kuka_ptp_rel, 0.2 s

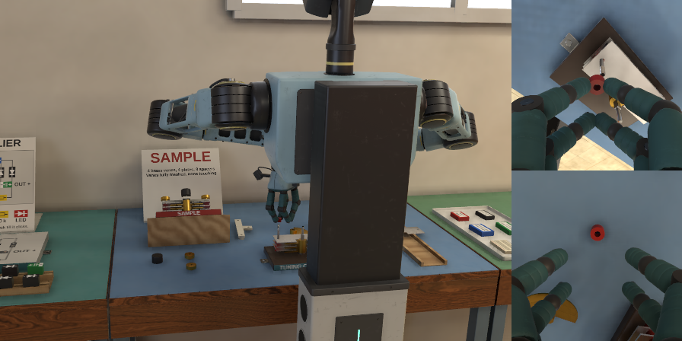R joints 59 49 -88 107 -112 72 45, 406 -164 53, -2 9 -100, -97 -26 0, 51, tips 18 -33 131, 19 33 131, -19 33 131, -19 -33 131. L joints 74 35 -102 131 -110 80 52, 272 57 124, -6 -5 -100, 70 -71 -1, 10, tips 19 13 131, 19 -13 131, -19 -7 128, -19 5 128. Torso joints 757. Base. Camera -1187 435 666, 95 -19 -26, -19 -98 2

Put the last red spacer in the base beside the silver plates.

R: PTP_REL {A1 -0.19, A2 0.18, A3 0.01, A4 -0.15, A5 -0.03, A6 -0.22, A7 -0.29}
R: GRIP(50.9)
L: PTP_REL {A1 -0.18, A2 -0.69, A3 0.05, A4 -0.46, A5 -0.06, A6 0.07, A7 0.24}
L: GRIP(0.0)
